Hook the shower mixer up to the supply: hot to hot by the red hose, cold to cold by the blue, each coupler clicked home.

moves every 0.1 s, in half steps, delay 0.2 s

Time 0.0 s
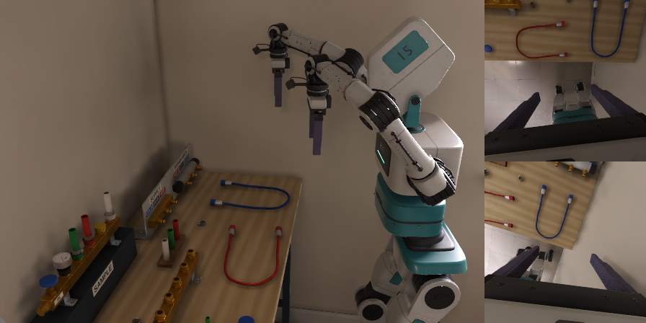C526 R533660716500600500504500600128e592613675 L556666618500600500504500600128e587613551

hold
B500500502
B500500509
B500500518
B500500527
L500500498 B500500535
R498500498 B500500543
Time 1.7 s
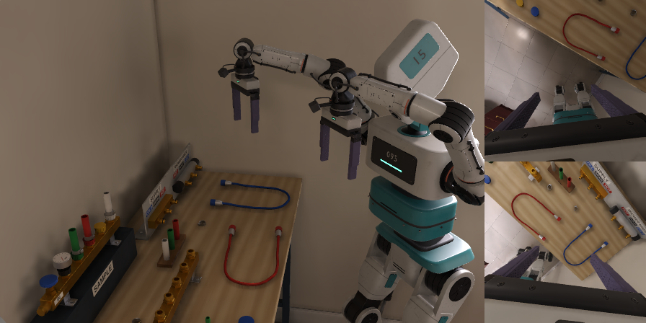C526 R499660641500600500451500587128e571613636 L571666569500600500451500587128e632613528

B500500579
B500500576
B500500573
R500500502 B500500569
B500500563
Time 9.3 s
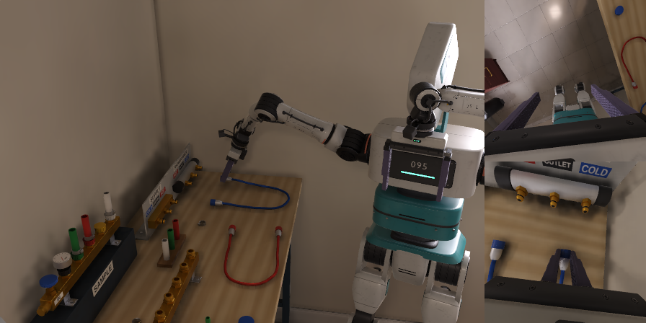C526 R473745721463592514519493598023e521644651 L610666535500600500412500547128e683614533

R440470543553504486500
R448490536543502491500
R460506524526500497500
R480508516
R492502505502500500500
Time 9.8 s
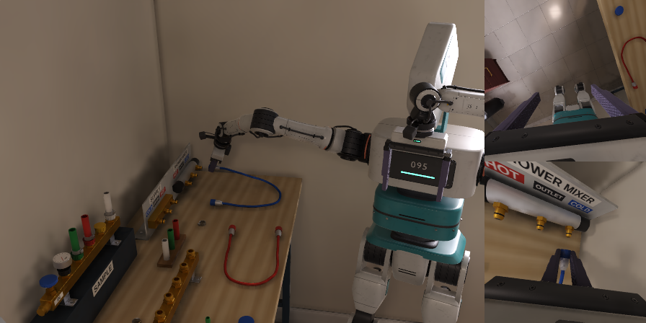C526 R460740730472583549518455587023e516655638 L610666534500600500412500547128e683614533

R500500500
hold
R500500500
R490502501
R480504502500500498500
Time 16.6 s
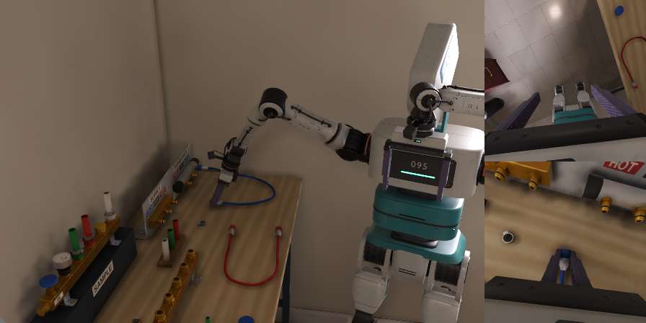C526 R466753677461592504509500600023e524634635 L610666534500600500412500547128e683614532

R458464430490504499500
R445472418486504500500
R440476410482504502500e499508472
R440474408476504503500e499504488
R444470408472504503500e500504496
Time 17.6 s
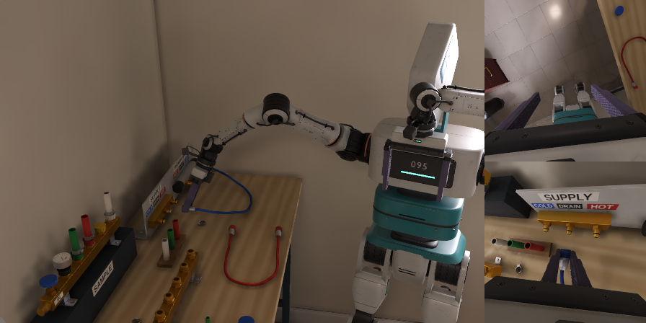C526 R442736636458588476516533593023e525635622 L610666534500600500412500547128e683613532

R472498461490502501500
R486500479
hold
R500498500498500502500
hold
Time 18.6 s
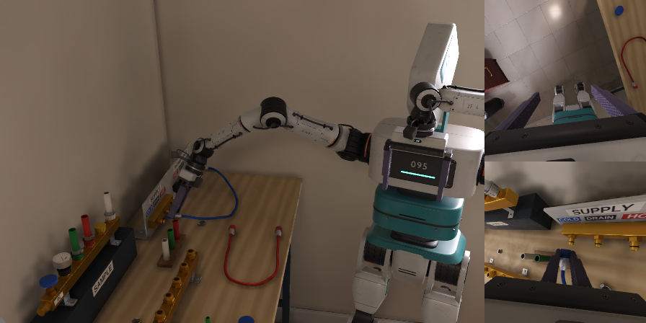C526 R432736622456583465518546587023e521641623 L610666534500600500412500547128e683614533

R498516502
R496504500
R490500501
R484500504
R478500504
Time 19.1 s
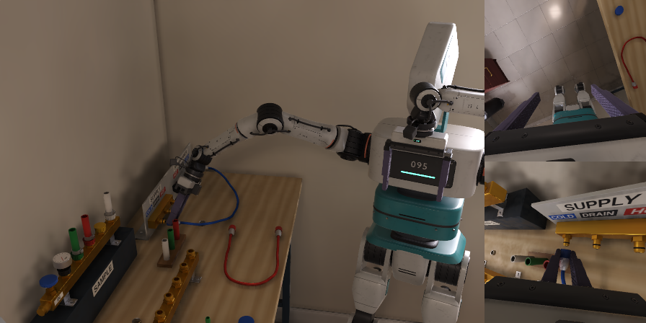C526 R431741622456583465518546587023e520645624 L610666534500600500412500547128e683614533

R474500505500502500500
R471500507
R467502510502502502500
R457502511503504506500
R447502512503506510500
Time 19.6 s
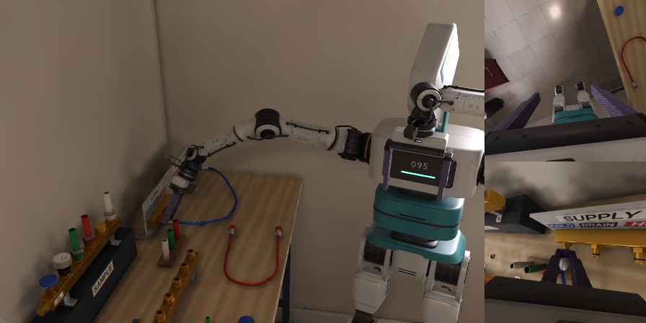C526 R425741623457583465518546587023e518650625 L610666534500600500412500547128e683614533

R453502511
R455502509
R469502509501506510500 L486502504
R485502506501504508500
R496502504503504506500
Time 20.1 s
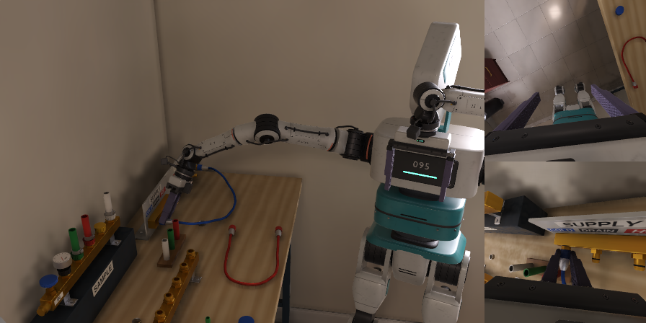C526 R424741623458584465518546587023e516654626 L611666534499600500412499547128e683614533

R504500502502502502500 L498500500
R506500501
hold
R506500501 L504500500
hold
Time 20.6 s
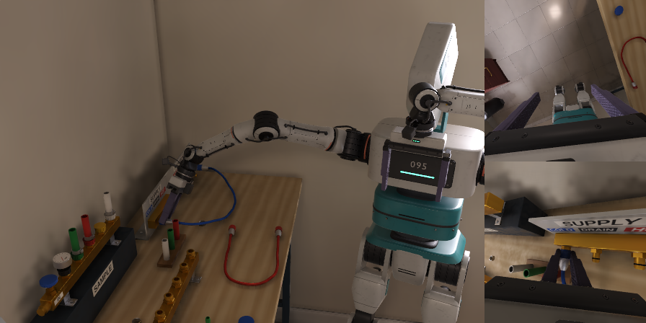C526 R424741623456583465519546587023e517651625 L609666535500600500412500547128e683614533

R506500501500500500523
L500498500
hold
hold
R506500501
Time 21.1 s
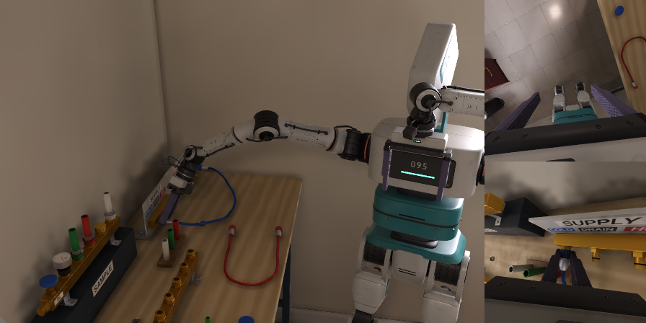C526 R424741623456583465519546587023e517651625 L609666534500600500412500547128e683614532

hold
R502498502
R511482509502498498500
R524462517
R549450523504494496500e522442502
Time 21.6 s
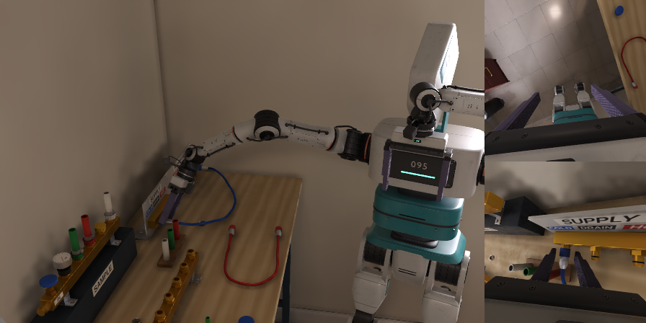C526 R425741624456583465519546587046e518650625 L610666534500600500412500547128e683614532

R575450524507486489500
R600466515510472481500
R621484505515460474500
R632500494519446468500
R635506483522434465500e516488464
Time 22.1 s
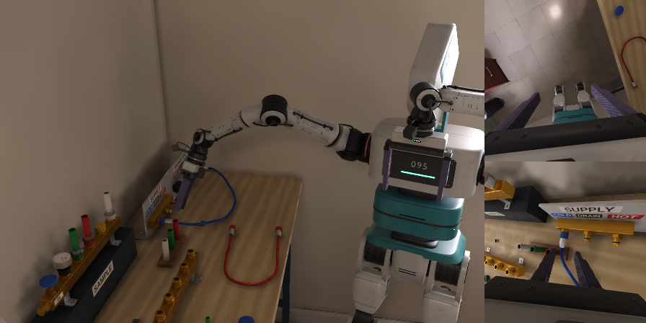C526 R445729629471589465509539592046e526634622 L610666534500600500412500547128e683614532

R635510479526424465500e517494452
R634512477529416467500e525498435
R635514481529412473500e539494419 L500502500
R633514487530410481500e560486409
R634516493529412489500e584478404
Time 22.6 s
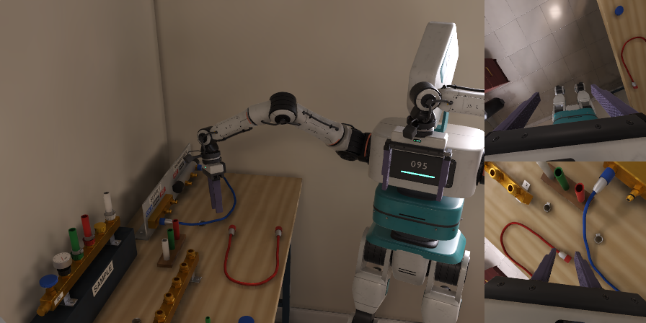C526 R477731624513597480462523589046e530632611 L610666534500600500412500547128e683613532

R633518497525414493500e605472410
R625516500522418498500e613470427
R611516504518428502500e613472447
R587514506512444503500
R561510505506460501500
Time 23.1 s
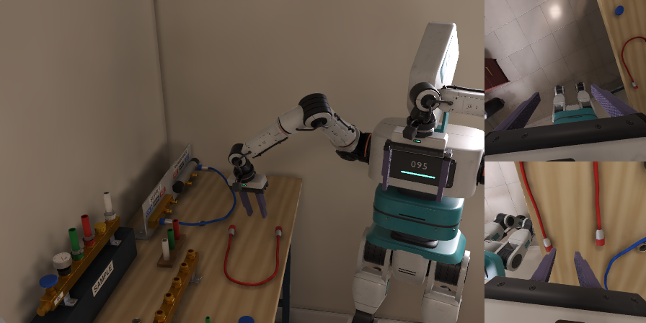C526 R512735622520596521408511539046e555624588 L610666534500600500412500547128e683613532

R532506502502480500500
R510502501500494500500
hold
hold
R502520498
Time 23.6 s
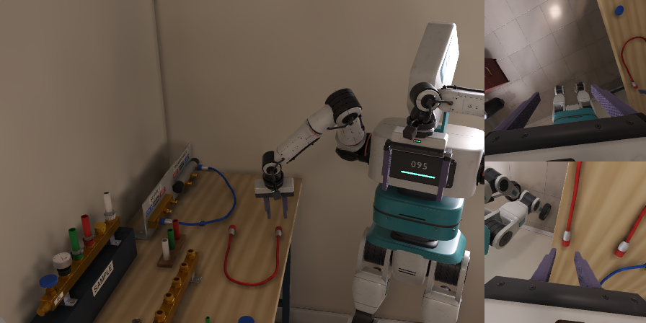C526 R527737624509594532401507508046e571620584 L610666535500600500412500547128e683614532

R504540498500502500500
R506556497
R506562497500502500500
R506554499
R504538500
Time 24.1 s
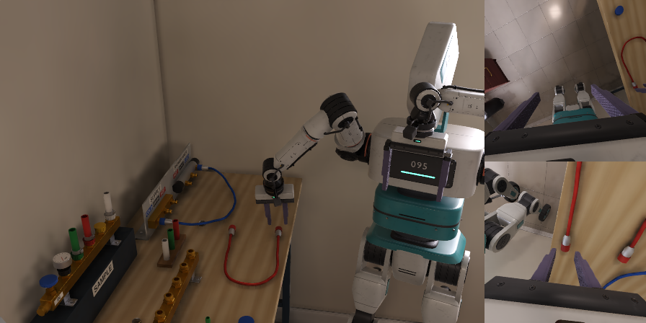C526 R527745623510594532401507509046e566624582 L610666535500600500412500547128e683614532

R502520498
R500506498
hold
R500498500500502500460
R500498500500502500460
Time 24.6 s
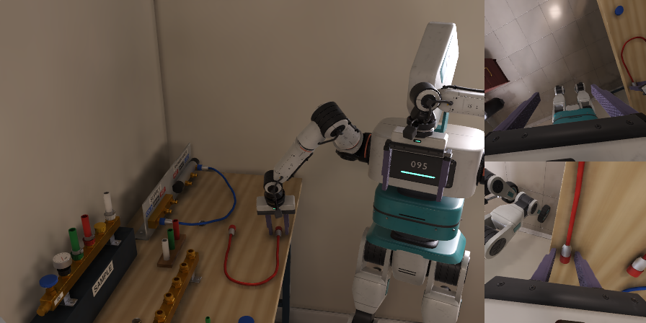C526 R528753623510594532401507510046e561629580 L610666534500600500412500547128e683614532

R500500500500500500460
hold
R500500502500500500460
R500500502500500500476
R500500500
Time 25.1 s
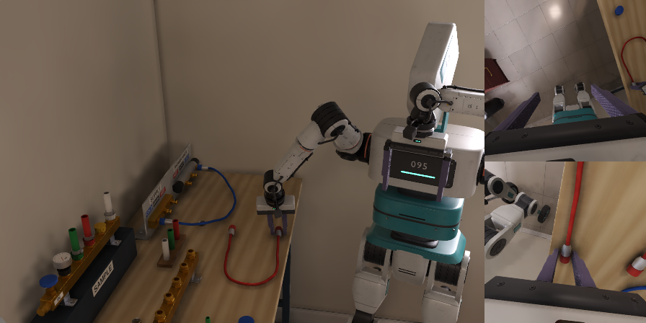C526 R528753623510594532401507510024e561629580 L610666535500600500412500547128e683614532

hold
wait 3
R487482513498494498500e492478521
R471462527492486499500
R447458546480472498500
R427464564472456497500
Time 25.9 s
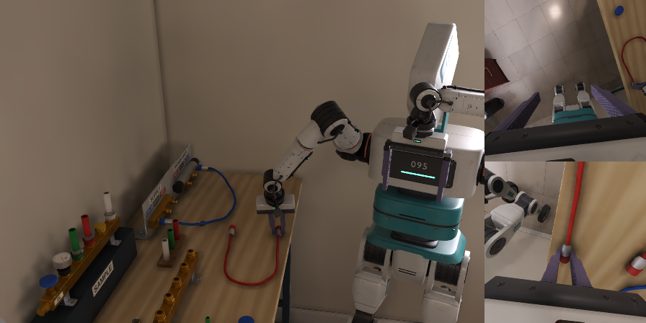C526 R527752624510594531401507508023e560628582 L610666534500600500412500547128e683614532

R414474576469448495500
R406484581471448495500
R406488581475452497500e440502651
R406488583480458498500e451520620
R407488585486462502500e455536569
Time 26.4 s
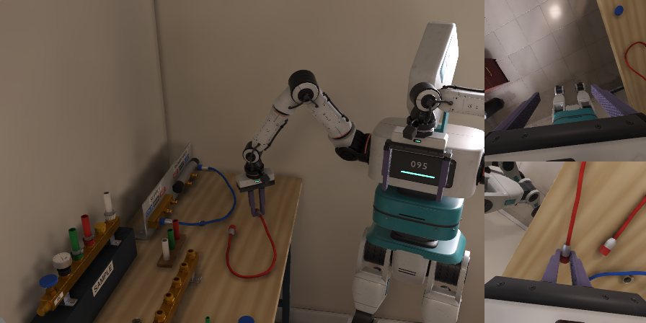C526 R507743641506599509406508468023e544615618 L610666535500600500412500547128e683614532

R409488584492466505500e458544535
R409490584501464510500e463542528
R409492586508458515500e469538530
R409496588513452523500e477530533
R411500588515446527500e484526536
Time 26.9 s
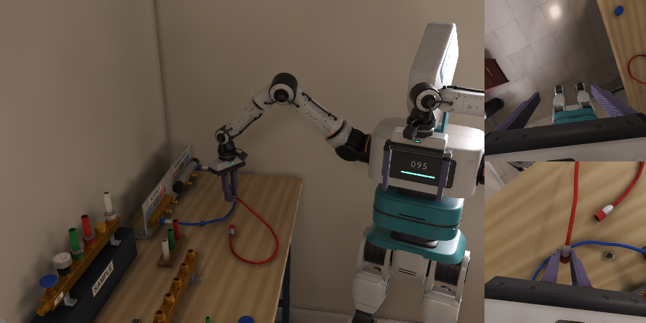C526 R482740665503600499424502435023e531624639 L610666534500600500412500547128e683614532

R415502584518440532500e490522539
R420504577518440532500e495522545
R434502560513454527500e497520543
R452502539508470519500e496518533
R476500519503486512500e498508516
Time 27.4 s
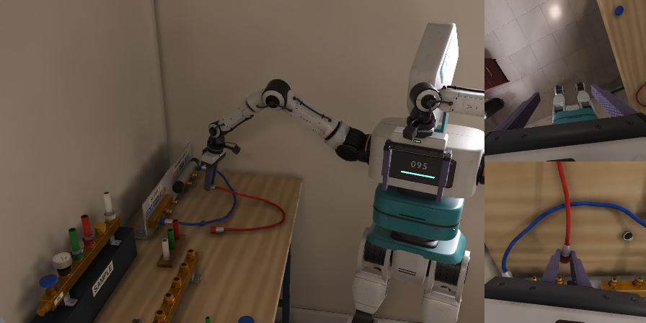C526 R459741688477597508466499406023e527632650 L610666534500600500412500547128e683614532

R492500505500496504500e501502506
hold
hold
R490498499
R480496500500498498500
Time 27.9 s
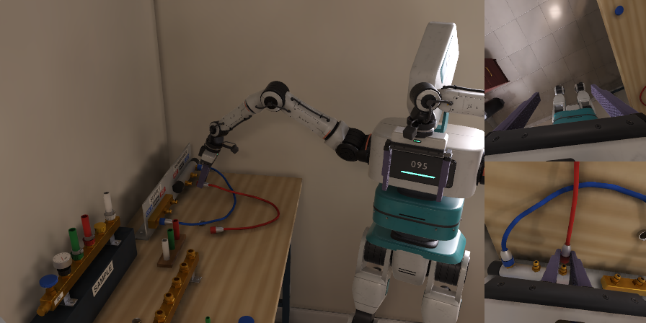C526 R452741694468594507479500402023e526635655 L610666534500600500412500547128e683613532

R476498503e485524492
R474500503e483526492
R472500503e488524497
R472500505
R471500507500500504500
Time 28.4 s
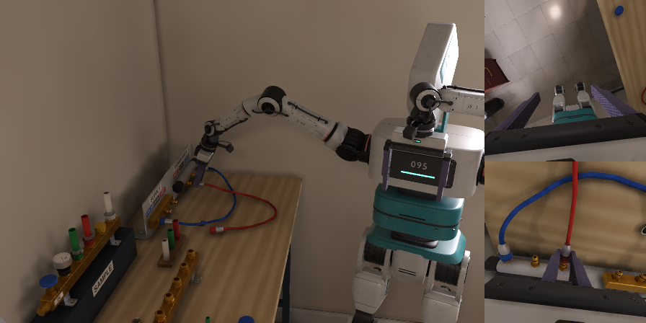C526 R447741694469595507480500402023e522641653 L610666535500600500412500547128e683613532

R464498506
R456498507501500508500
R449498510503500512500
R449498510
R458498507503500512500
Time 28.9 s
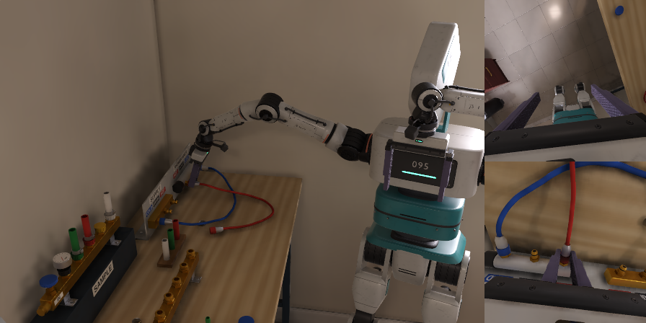C526 R443741695470595506480500402023e521646655 L611666534499600500412499547128e683613532

R470498505503500510500 L490500503
R486498502503500508500
R496498498503500506500
R504498498502500504500 L498500500
R506498497
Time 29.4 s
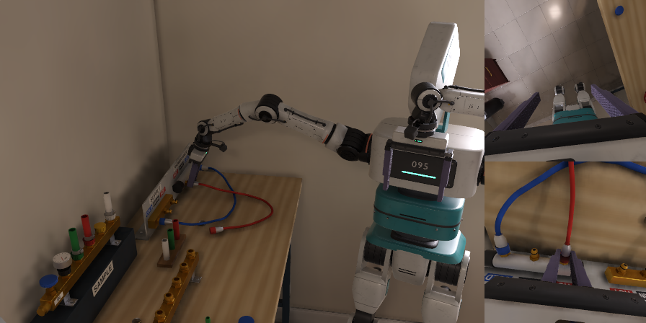C526 R442741695469595506480500402023e521645655 L610666535500600500412500547128e683614533

hold
R506498497
hold
R506498497500500498523
hold
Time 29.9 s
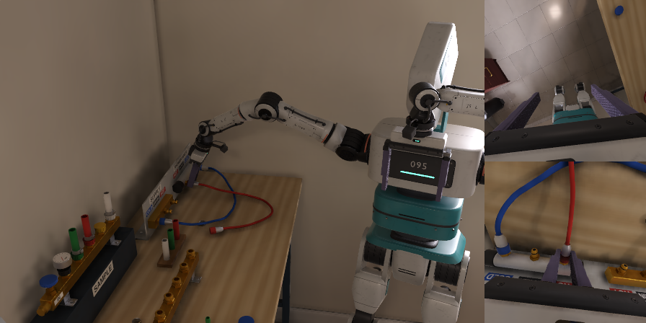C526 R442741695468594507480500402023e521644654 L609666535500600500412500547128e683614532

hold
hold
hold
hold
R500498500500498500491
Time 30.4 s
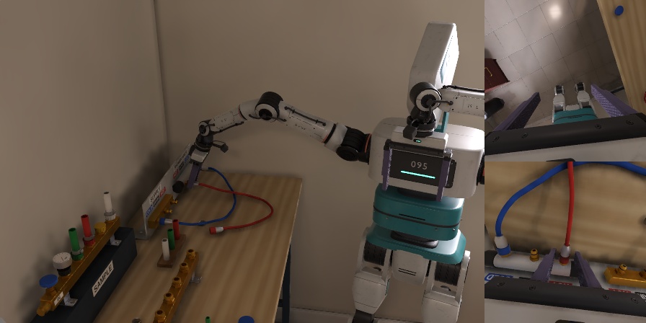C526 R443741695469595507480500402046e521644654 L610666534500600500412500547128e683613532

R508476495
R517452486500498500500
R524440459502494500500
R531442434504488498500
R534460404504480496500
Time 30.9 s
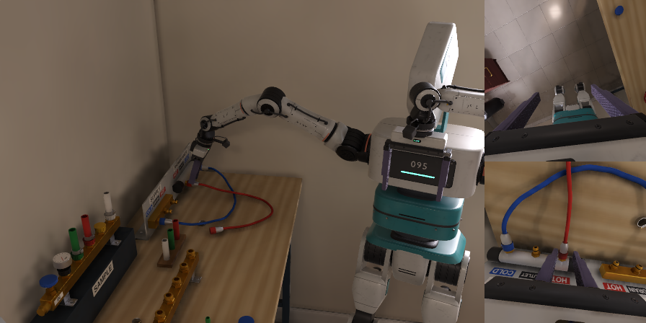C526 R446732691468595506482501402037e524636650 L610666535500600500412500547128e683614532

R539482379506476495500
R542498369506474495500
R544508368506474495500
R544520372506474497500
R545528374506474497500
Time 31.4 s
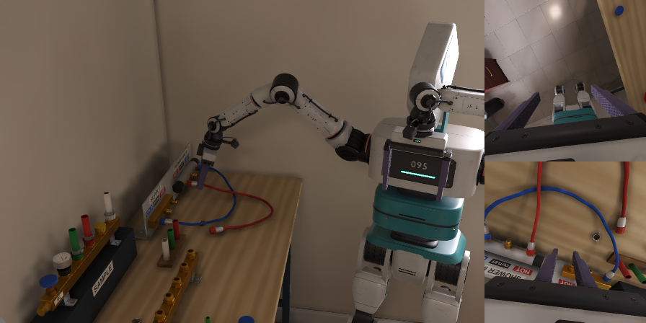C526 R457727659470595505504507400037e534621630 L610666534500600500412500547128e683613533

R543532381506476497500
R541532393504478498500
R533530416502484498500
R523522439502488498500
R511512469
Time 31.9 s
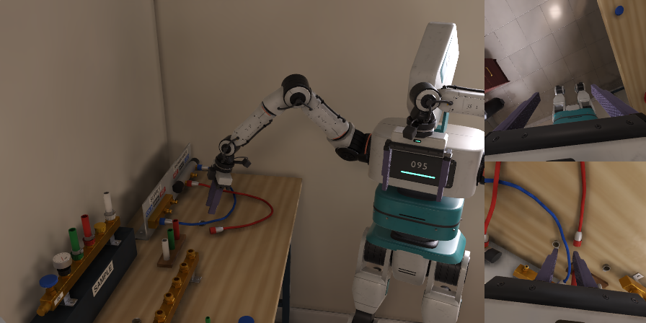C526 R468735629470595504525512404037e541619614 L610666534500600500412500547128e683613533

hold
R500500500
hold
R500502500
R498514500
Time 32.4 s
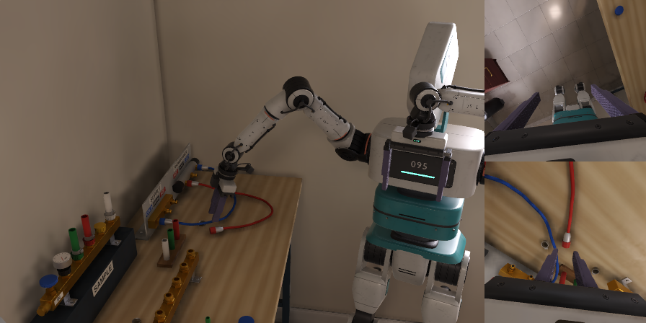C526 R469737625470595504528512405037e541619612 L610666535500600500412500547128e683614532

R498530502
R499538506 L500500500
R499540506
R498540504
R498538504
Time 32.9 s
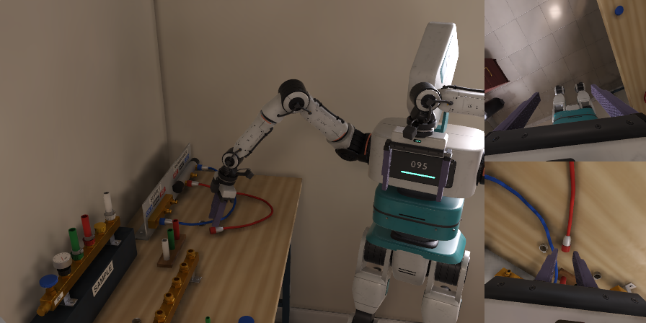C526 R469744626471596504528512405037e538622613 L610666535500600500412500547128e683614532

R500536504500502500500
R500530504
R498516502
hold
hold
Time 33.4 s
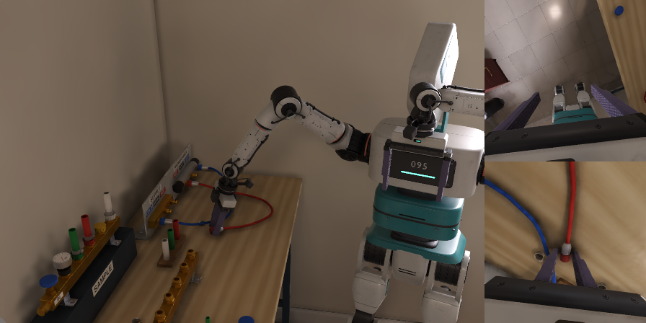C526 R469753627471596504527512404037e532627615 L610666535500600500412500547128e683614532

R500500500500500500463
R500500500
hold
hold
hold
hold
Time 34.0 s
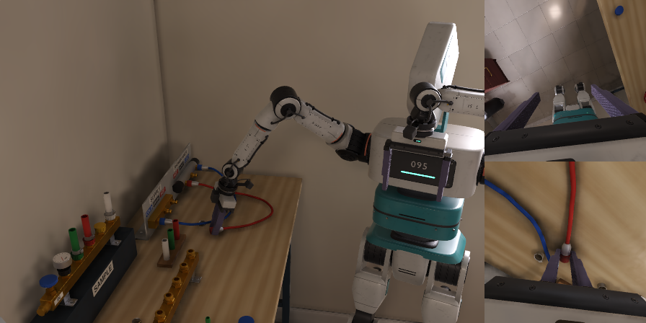C526 R469753627471596504527512404024e532628616 L610666535500600500412500547128e683614532

hold
hold
R510482497
R516464498498500498500
R507448513495502494500
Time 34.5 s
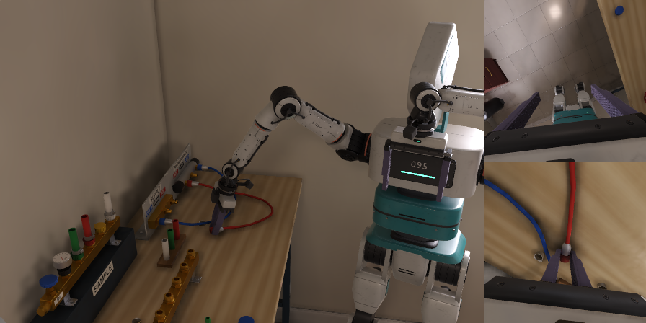C526 R469752626471595504527512404024e533626615 L609666535500600500412500547128e683614532

R488444534495504492500
R462450553493508493500
R441460569491514495500
R428478574492528501500
R420494573495540509500
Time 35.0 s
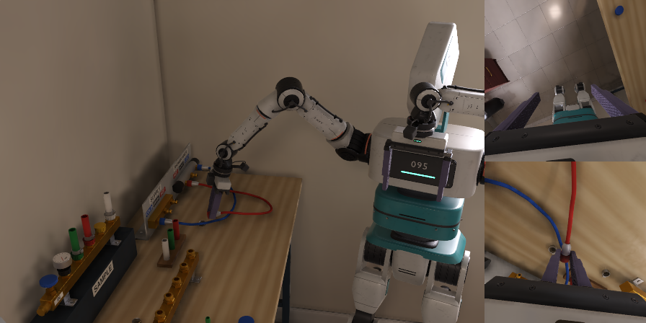C526 R463738637476597499521505402024e534623622 L610666534500600500412500547128e683614532

R423510569497546510500
R433516564497546506500
R447514546496534504500
R461508526498520502500
R479504510
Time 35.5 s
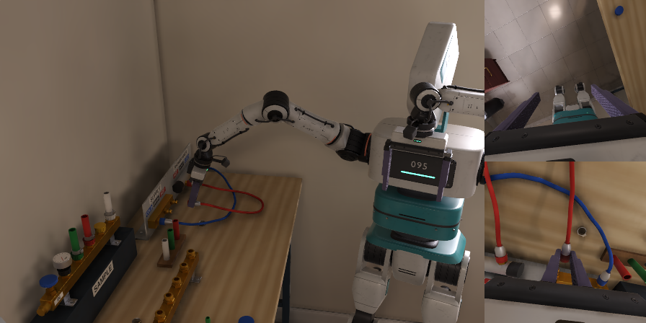C526 R446740654472596505485501401024e525634626 L610666534500600500412500547128e683614532

hold
R500498498500500502500
R500498498
hold
hold
